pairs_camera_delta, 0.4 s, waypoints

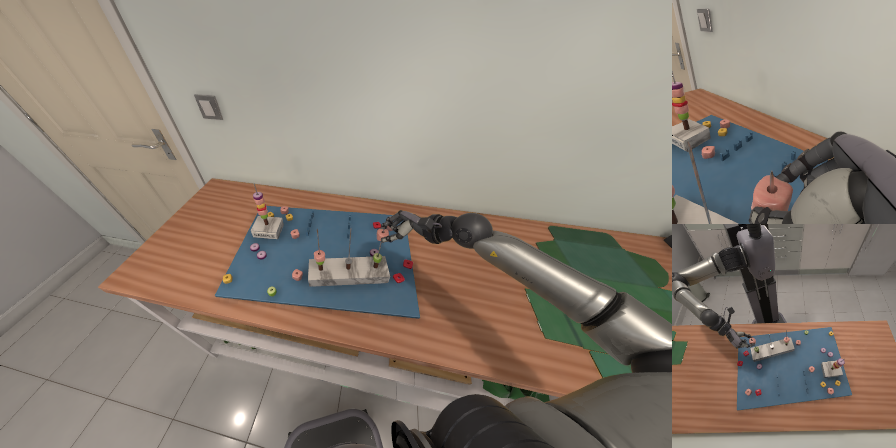R 125 26 583, -72 50 47, -5 -72 69, 13, tips 15 22 104, 12 56 105, 5 38 52, -8 36 47. Base. Camera 636, 0 -70 -71

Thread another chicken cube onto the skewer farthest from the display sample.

position x=+0 y=+56 z=+56 rotation rx=-0.2 ry=+0.1 rz=-0.1 grip=-13 thumb thumb_x=+0 thumb_y=+18 thumb_z=-5 index index_x=+3 index_y=-17 index_z=-5 middle middle_x=+0 middle_y=+0 middle_z=+0 ring ring_x=+0 ring_y=+0 ring_z=+0 | base forward=+0 left=+0 turn_left=+0.0
